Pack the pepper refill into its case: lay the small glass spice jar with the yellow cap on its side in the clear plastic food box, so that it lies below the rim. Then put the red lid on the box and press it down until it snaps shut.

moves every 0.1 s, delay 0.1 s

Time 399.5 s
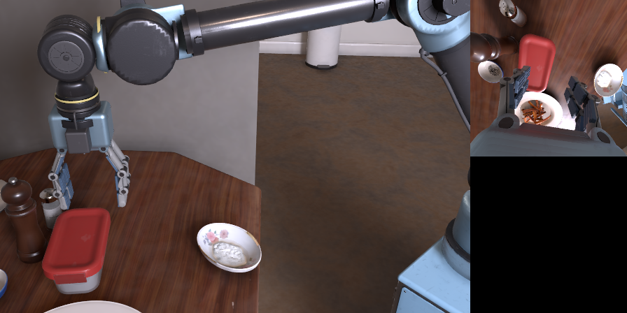C532 R443620415500600500600500508080

hold
R501499500
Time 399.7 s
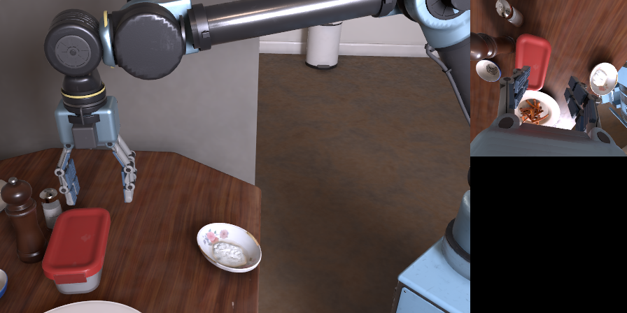C532 R444619415500600500600500508080

hold
hold
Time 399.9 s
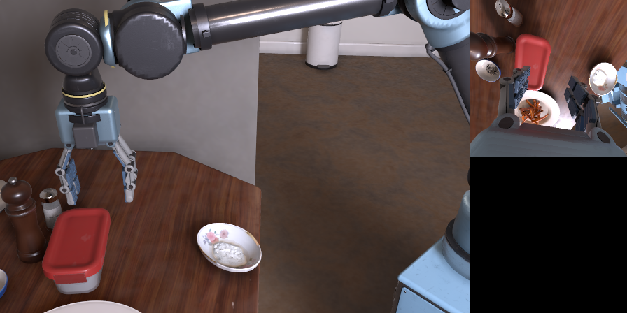C532 R445619415500600500600500508080

hold
hold
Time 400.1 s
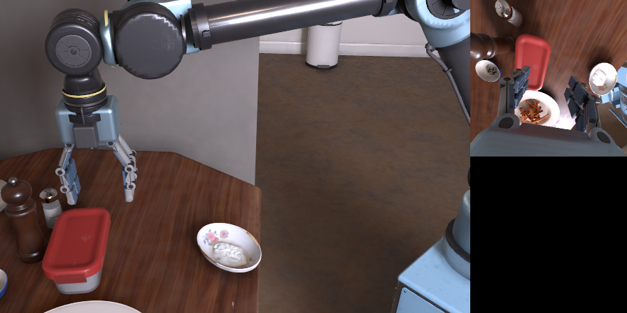C532 R445619415500600500600500508080

hold
hold
